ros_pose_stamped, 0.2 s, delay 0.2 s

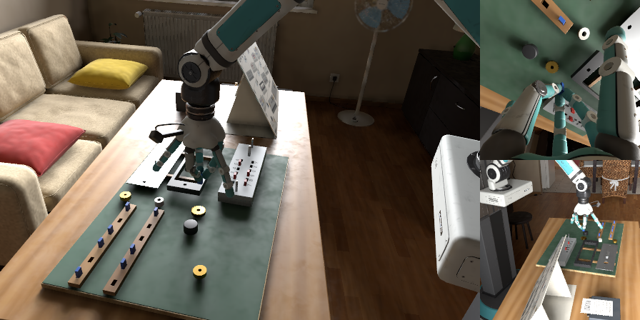R 631 9 108, 0 0 -100, -6 -100 0, 3, tips 0 -9 146, 100 -33 140, 6 8 147, -6 8 147, -90 -29 145. Base. Camera 300 638 591, 30 -79 -53, -92 -38 5
pose: {position: {x: 0.6315, y: 0.0086, z: 0.1076}, orientation: {x: -1.000, y: 0.029, z: 0.001, w: 0.001}}
gripper: {position: 0.0031}
thumb: {thumb_x: 0.0000, thumb_y: -0.0089, thumb_z: 0.1460}
index: {index_x: 0.0997, index_y: -0.0326, index_z: 0.1401}
middle: {middle_x: 0.0063, middle_y: 0.0075, middle_z: 0.1472}
ring: {ring_x: -0.0061, ring_y: 0.0077, ring_z: 0.1472}
little: {little_x: -0.0895, little_y: -0.0287, little_z: 0.1452}
base: {forward: 0.0000, left: 0.0000, turn_left: 0.000}

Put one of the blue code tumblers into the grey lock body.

pose: {position: {x: 0.6015, y: -0.0482, z: 0.1078}, orientation: {x: -0.899, y: 0.438, z: 0.002, w: 0.000}}
gripper: {position: 0.0000}
thumb: {thumb_x: 0.0000, thumb_y: 0.0027, thumb_z: 0.1389}
index: {index_x: 0.0996, index_y: -0.0325, index_z: 0.1405}
middle: {middle_x: -0.0016, middle_y: -0.0005, middle_z: 0.1412}
ring: {ring_x: 0.0037, ring_y: -0.0034, ring_z: 0.1382}
little: {little_x: -0.0894, little_y: -0.0287, little_z: 0.1453}
